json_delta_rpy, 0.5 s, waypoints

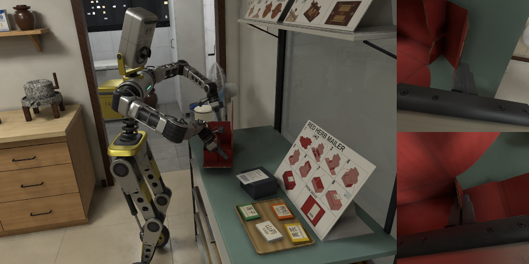R 492 -102 33, 62 0 -78, -1 -100 0, 2. L 458 213 97, 25 -31 -91, -1 94 -33, 0. Base. Camera 511 -1474 754, -10 92 -39, 99 9 -6

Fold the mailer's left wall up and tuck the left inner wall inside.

{"right": {"position": {"x": -0.2, "y": 0.3, "z": -4.6}, "rotation": {"roll": 0.0, "pitch": -0.8, "yaw": 0.3}, "grip": 0.00}, "left": {"position": {"x": 9.9, "y": -57.0, "z": 22.7}, "rotation": {"roll": -6.0, "pitch": -9.7, "yaw": 4.4}, "grip": 0.41}, "base": {"forward": 0.0, "left": 0.1, "turn_left": 0.0}}
